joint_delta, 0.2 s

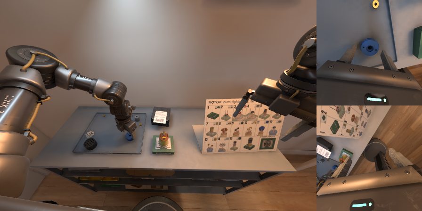R joints 149 41 -113 133 -74 44 -141, 359 -267 340, 0 0 -100, -64 -77 0, 110. L joints 106 28 -125 117 -59 1 -34, 461 218 51, 0 0 -100, -49 -87 0, 72. Torso joints 688. Base. Camera 133 9 590, 73 8 -67, 11 -99 0

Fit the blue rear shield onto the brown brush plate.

L481494497490506485493500 B500500500
